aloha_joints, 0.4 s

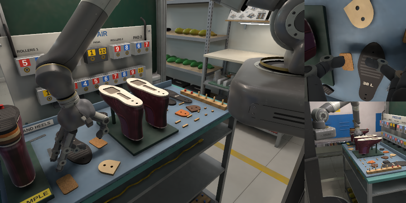R joints -3 62 30 90 -65 63 -32, 583 174 60, -8 -23 -97, 32 92 -24, 44, tips 0 -35 158, 30 125 157, 0 33 160, -30 125 157. Torso joints 850. Base. Camera 108 547 479, 47 -78 -42, -86 -51 -2
[-0.045, 1.074, 0.515, 1.568, -1.130, 1.099, -0.553, 0.29, 0.000, -0.035, 0.158, 0.030, 0.125, 0.157, 0.000, 0.033, 0.160, -0.030, 0.125, 0.157, 0.850, 0.000, 0.000, 0.000]

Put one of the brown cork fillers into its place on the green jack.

[-0.053, 1.102, 0.504, 1.555, -1.135, 1.079, -0.539, 0.29, 0.000, -0.035, 0.158, 0.030, 0.125, 0.157, 0.000, 0.033, 0.160, -0.030, 0.125, 0.157, 0.850, 0.000, 0.000, 0.000]
